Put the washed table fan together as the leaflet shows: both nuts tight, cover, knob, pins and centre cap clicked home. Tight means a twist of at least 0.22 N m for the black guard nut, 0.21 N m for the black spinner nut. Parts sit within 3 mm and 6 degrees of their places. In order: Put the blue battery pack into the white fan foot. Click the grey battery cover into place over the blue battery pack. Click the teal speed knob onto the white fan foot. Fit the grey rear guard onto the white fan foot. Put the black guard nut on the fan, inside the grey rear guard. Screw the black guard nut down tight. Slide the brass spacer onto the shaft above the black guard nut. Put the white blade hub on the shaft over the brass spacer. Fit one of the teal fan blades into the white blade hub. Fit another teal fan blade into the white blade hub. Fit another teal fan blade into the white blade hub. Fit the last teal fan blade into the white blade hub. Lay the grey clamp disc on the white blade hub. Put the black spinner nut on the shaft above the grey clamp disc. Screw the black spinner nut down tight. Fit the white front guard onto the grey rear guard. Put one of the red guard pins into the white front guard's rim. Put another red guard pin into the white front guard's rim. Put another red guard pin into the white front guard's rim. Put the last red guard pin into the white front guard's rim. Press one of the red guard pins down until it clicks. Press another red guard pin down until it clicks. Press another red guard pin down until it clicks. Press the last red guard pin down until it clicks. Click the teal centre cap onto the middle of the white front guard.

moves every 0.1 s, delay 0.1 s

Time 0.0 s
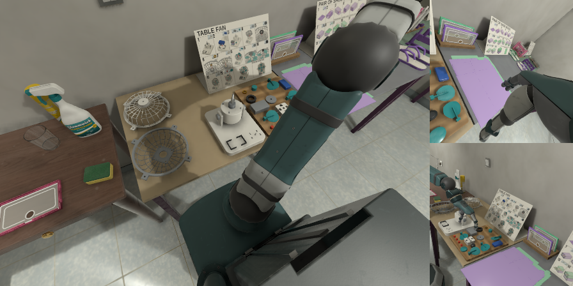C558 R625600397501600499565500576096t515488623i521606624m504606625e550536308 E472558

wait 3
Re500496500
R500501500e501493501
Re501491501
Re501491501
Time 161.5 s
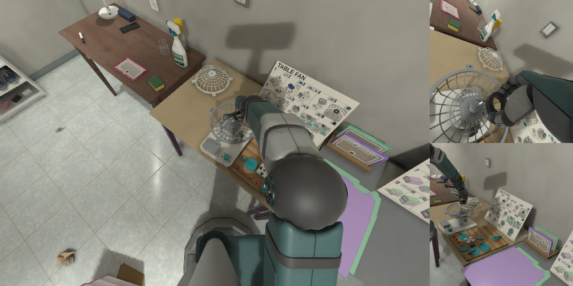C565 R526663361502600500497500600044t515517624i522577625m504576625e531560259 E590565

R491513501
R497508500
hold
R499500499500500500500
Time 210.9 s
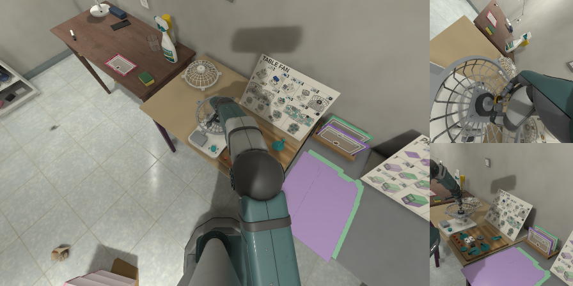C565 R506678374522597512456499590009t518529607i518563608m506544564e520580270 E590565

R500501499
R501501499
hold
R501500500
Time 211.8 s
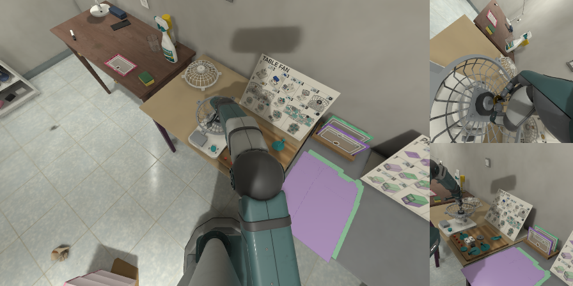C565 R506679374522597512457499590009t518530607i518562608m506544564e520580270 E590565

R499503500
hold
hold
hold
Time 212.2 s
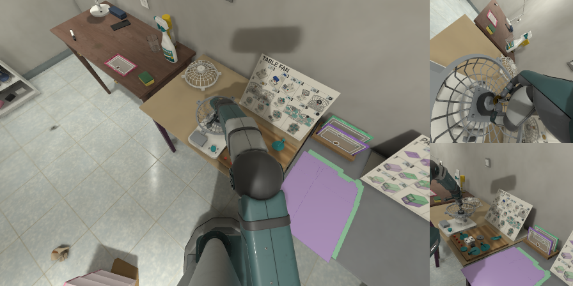C565 R506680374522597512456499590009t518530607i518562608m506544564e520581270 E590565

R500505499
R500510499
R500513500
R500515499
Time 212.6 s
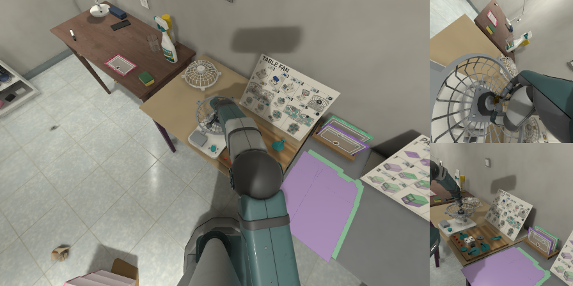C565 R506681375522597512457499590009t518530607i518562607m506545562e520582270 E590565

hold
R500514498499499499500
R500514498
hold
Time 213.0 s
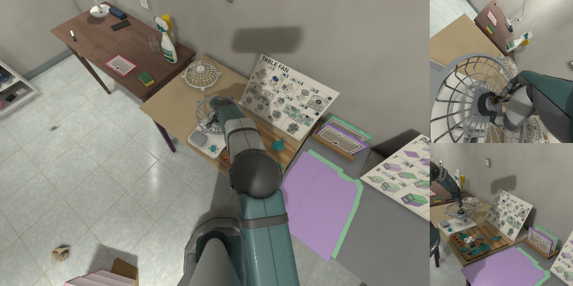C565 R506681375522597512456499590010t518529607i518561607m506546560e519583271 E590565

Rt500504498i501497499m500500502
R500514498t500501500i500499500m500500501
R500512498t500499500i500501500
R500507498t500496501i499504500
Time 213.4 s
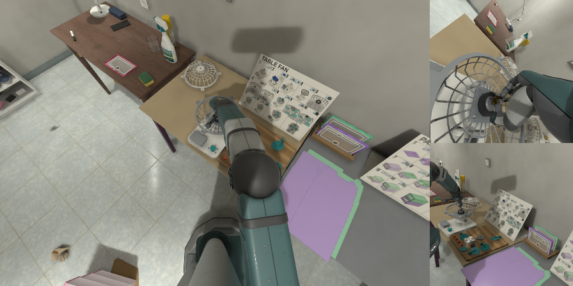C565 R505681375522597512457499590010t518528608i518561607m505546560e519583271 E590565

R501498497t500495500i499507500
R504483498t500495498i499507500m501498508
R507469500t499498498m501498511
R506469500t500501498m500499510
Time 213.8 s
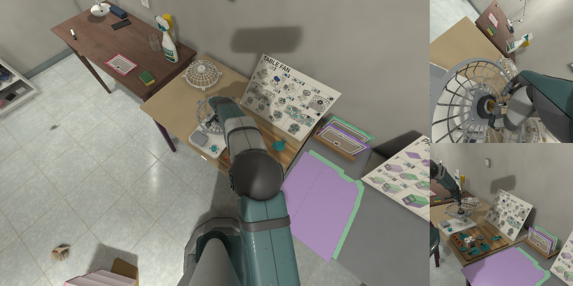C565 R506677374523597512456500590018t518523607i517568607m506544564e520580269 E590565

R502479500m500500506
R500490500t500501500m500500503
Rm500500502
hold
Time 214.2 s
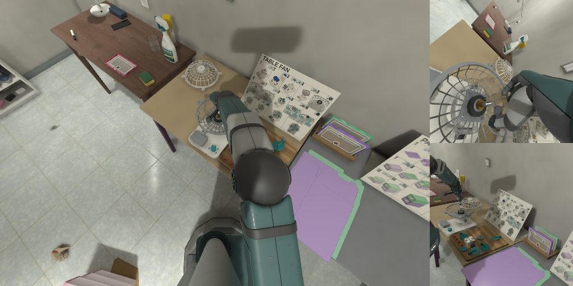C565 R506669374523597512456499590017t517524606i517569607m506544573e520575267 E590565

Rm500500501
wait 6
Rt500499503i499503505m500500503
Rt501490513i500514515m499501519
Rt500478517i500527517m498520540
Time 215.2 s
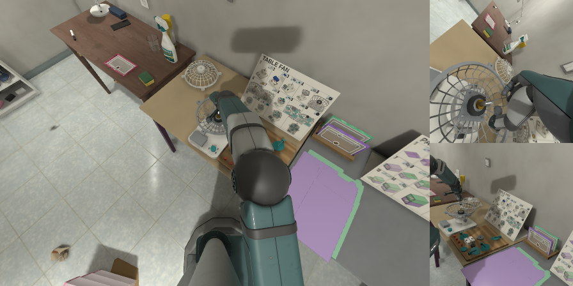C565 R506669374523597512456499590018t517524607i517570609m506544575e520574267 E590565

Rt499470513i503529510m498554546
Rt499474505i505518503m499554531
Rt499484499
Rt498493498i502504499m500519500
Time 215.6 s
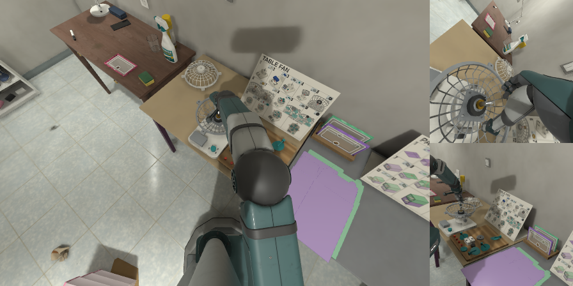C565 R506669374523597512456499590085t517494624i519602625m504586625e520575267 E590565

Rt498498499m500510499
hold
hold
Rm500501500
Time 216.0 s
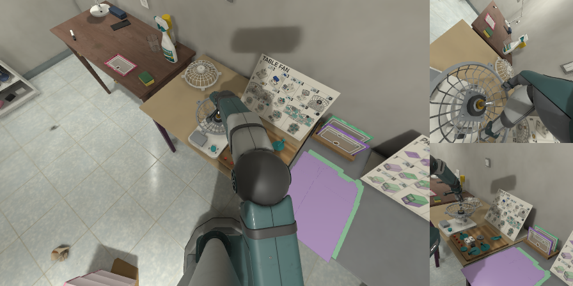C565 R506669374523597512456499590096t515488623i521602625m504605625e520574267 E590565

hold
Rt500504501i501500500m500496500
Rt500516502i500490500m500487501
hold
Rt500507501i500491499m500488500
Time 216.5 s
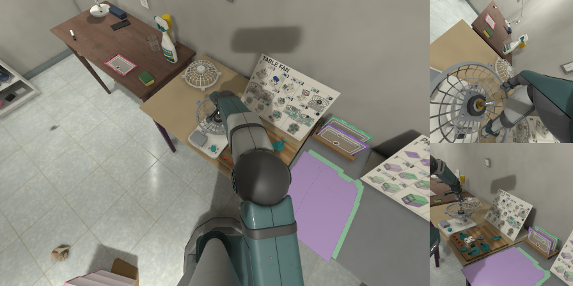C565 R506669374523597512456499590085t515497624i521595627m504598625e520574267 E590565

Rt500504500i500499499m500496500
Rt500501500m500501500
Rt500508500i500497500m500500499
Rt500499500i500499500m500499500
Rt500505500i500495500m500496500
Rt500498499i500501500m500498500
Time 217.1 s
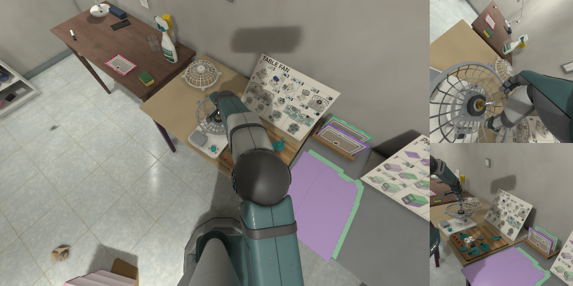C565 R506669374523597512456499590070t515506625i521589625m504592625e520575267 E590565

Rt500499500i500501500m500499500
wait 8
R501500499 B500500499
B500500492
B500500480
